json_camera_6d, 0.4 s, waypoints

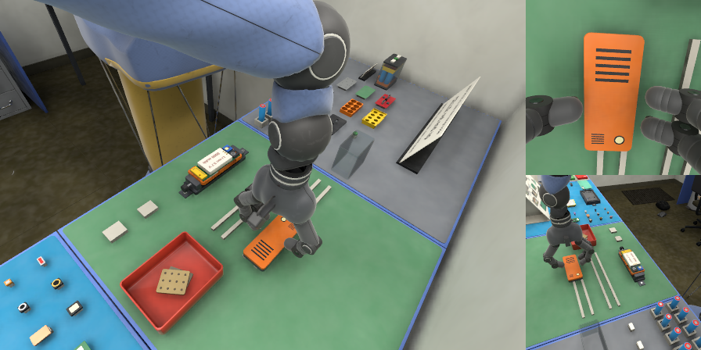R 22 114 551, -9 64 76, -76 -54 37, 53, tips 0 -39 162, 15 37 163, -15 37 163. Camera 1325, 8 -66 -75
{"arm": {"position": [0.022, 0.114, 0.551], "rotation": [-0.648, 0.540, -0.537, -0.756, -0.543, 0.365], "gripper": 0.053, "thumb": [0.000, -0.039, 0.162], "index": [0.015, 0.037, 0.163], "middle": [-0.015, 0.037, 0.163]}}

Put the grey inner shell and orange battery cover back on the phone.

{"arm": {"position": [0.022, 0.126, 0.563], "rotation": [-0.642, 0.538, -0.547, -0.762, -0.530, 0.372], "gripper": 0.053, "thumb": [0.000, -0.039, 0.162], "index": [0.015, 0.037, 0.163], "middle": [-0.015, 0.037, 0.163]}}
